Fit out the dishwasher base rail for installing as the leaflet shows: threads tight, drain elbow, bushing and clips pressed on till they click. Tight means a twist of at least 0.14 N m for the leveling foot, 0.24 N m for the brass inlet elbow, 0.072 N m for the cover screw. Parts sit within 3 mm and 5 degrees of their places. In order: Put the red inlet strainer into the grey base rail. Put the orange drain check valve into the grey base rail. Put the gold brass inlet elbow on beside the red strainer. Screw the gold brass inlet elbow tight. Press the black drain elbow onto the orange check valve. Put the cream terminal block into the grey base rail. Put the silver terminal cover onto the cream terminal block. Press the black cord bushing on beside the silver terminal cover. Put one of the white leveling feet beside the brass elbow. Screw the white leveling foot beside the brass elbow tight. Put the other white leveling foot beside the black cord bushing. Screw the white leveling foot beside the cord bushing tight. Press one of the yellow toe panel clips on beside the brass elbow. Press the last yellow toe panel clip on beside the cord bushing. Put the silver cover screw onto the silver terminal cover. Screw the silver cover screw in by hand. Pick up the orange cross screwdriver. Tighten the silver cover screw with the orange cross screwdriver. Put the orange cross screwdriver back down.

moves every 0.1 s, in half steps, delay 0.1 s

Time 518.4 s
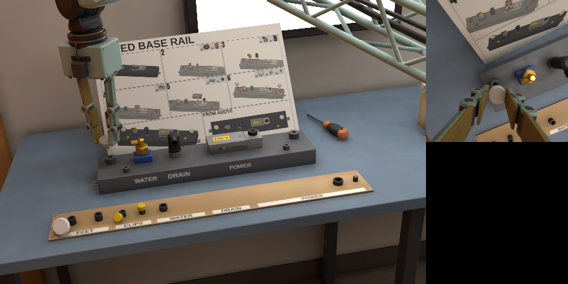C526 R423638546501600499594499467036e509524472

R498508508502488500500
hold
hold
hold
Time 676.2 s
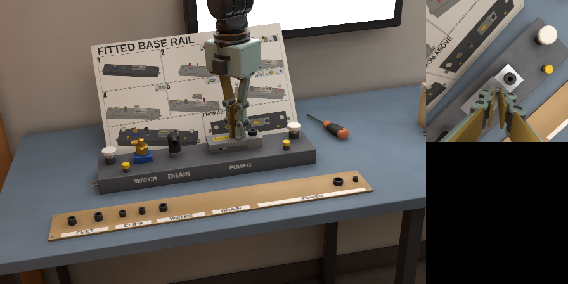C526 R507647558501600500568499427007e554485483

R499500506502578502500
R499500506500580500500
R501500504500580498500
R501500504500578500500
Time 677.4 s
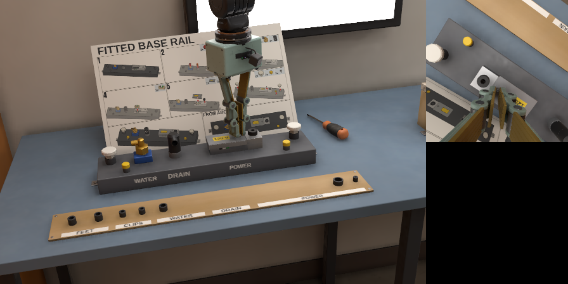C526 R507647562500600500415500448007e555486485

R506500499502578500500
R506500499500572500510
R504500499498546500506
hold
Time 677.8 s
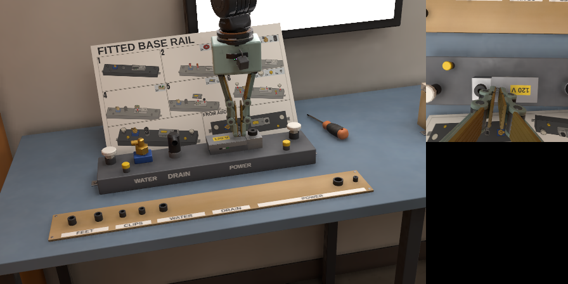C526 R509647562500600501400500502007e556485485

hold
hold
hold
R498500500500466500500
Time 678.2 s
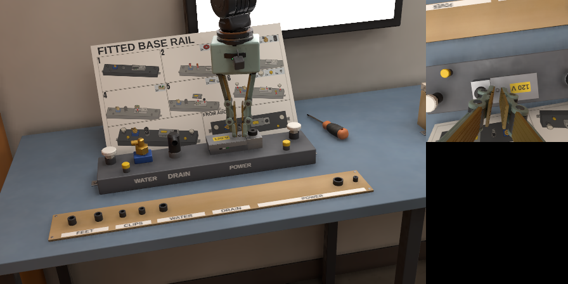C526 R509647562500600500400500510013e556486485

R494498499500432500500
R492498498500418500500
R494498499500418500500
R497500497500420500500
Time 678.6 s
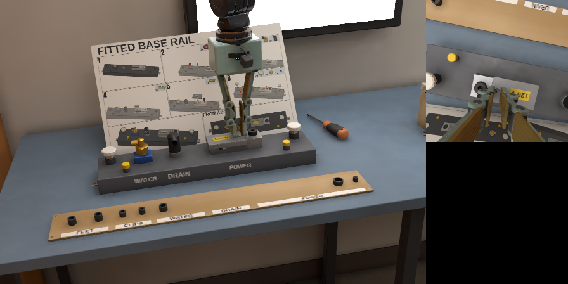C526 R508646561500600500404500471013e555486484

R495500497500420500500
R495500497500420500500
R497500495500420500500
R497500493500420500500
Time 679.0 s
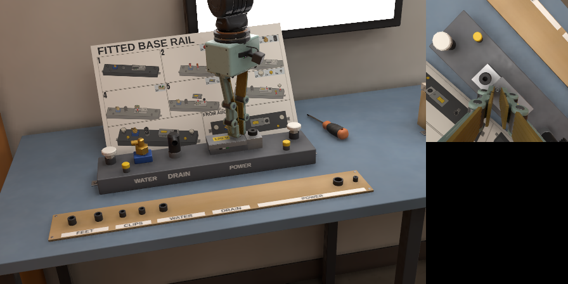C526 R507646561500600500438500422013e555486484

R497500493500420500500
R497500495500420500500
R499500494500420500500
R501500494500420500500
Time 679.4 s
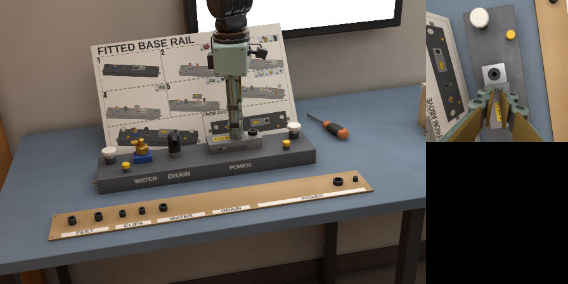C526 R506646560500600500493500400013e554485483

R501500494500420500500
R503500495500420500500
R503500495500420500500
R505502495500418500500
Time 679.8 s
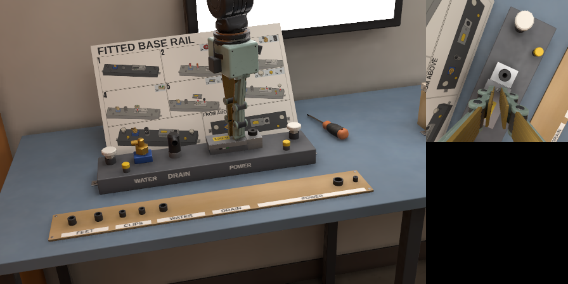C526 R507646558500600500550500414013e554484483

R505502495500418500500
R505500497500418500500
R505500497500424500487
R502500498500454500500
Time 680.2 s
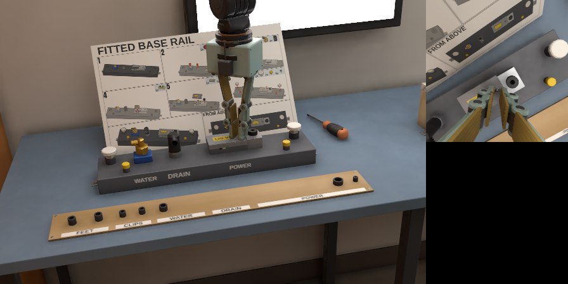C526 R508647557500600500591501458013e555484482

R502500500500484500500
hold
hold
hold
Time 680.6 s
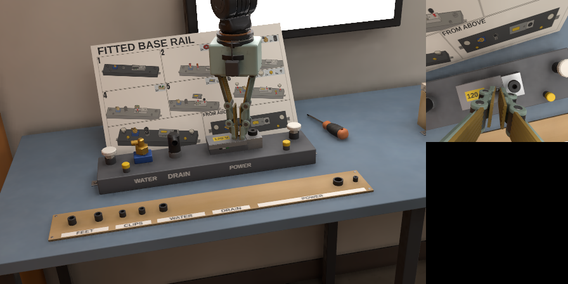C526 R508647557499600500598501478007e555483482

R500500500500506500500
R498500502500534500500
R495500503500564500500
R495500503500578500500
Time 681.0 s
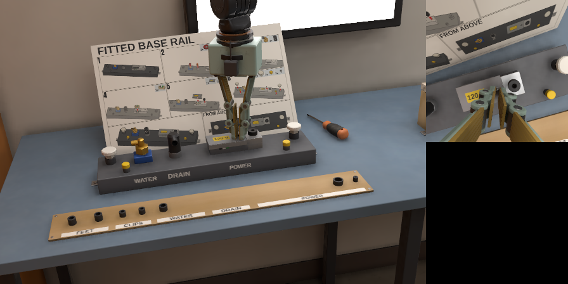C526 R508647557499600500595501468007e555484482

R495500503500580500500
R497500505502580500500
R497500505502580500500
R499500506502582500500
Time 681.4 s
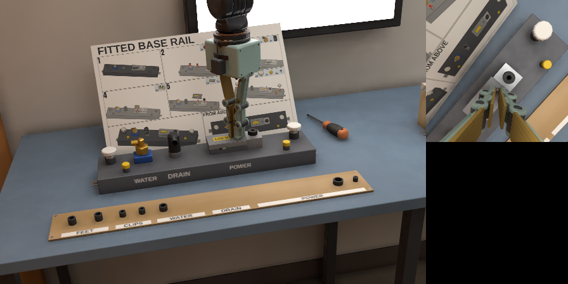C526 R507647558500600500561500421007e554485483

R499500506500582500500
R501500506500580500500
R501500504502580500500
R503500505502582500500
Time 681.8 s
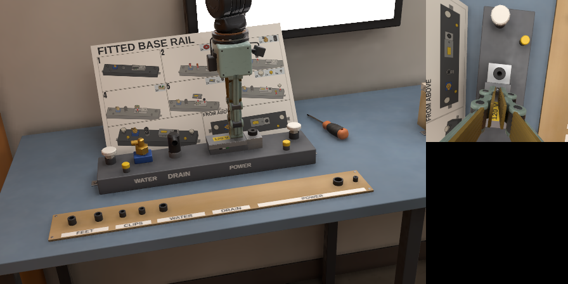C526 R506647560501600499505499400007e554486484

R503500505502582500500
R505500505500580500500
R505500503500580500500
R505500503500582498500
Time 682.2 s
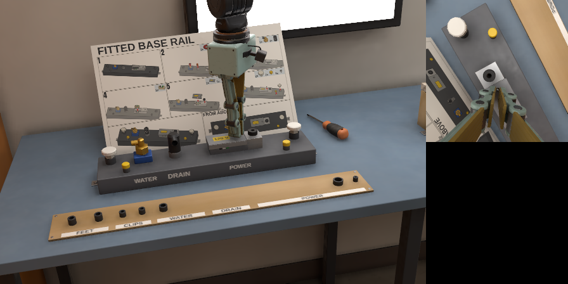C526 R507647561500600500448500415007e555486484

R506500501500582498500
R506500501500580500500
R506500499500580500500
R506500499498582500500
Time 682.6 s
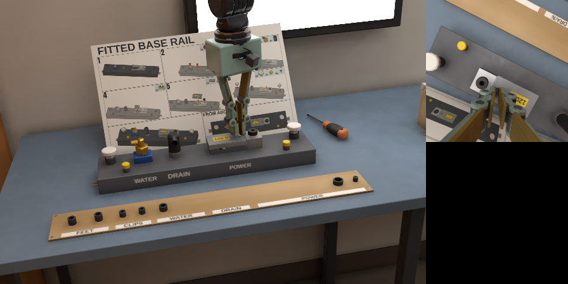C526 R508647562500600500409500460007e555486485

R507500497498576498500
R505500497500548500500
hold
R500500498
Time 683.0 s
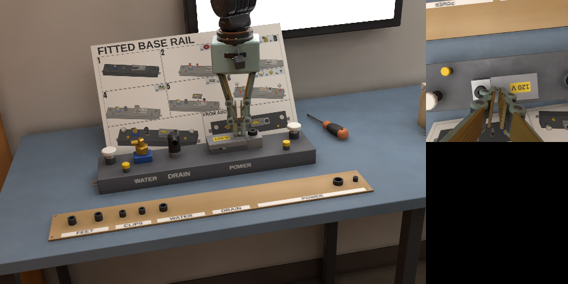C526 R509647562500600500400500509007e556486485

hold
R500500498498498500510
R500500498500500500505
hold
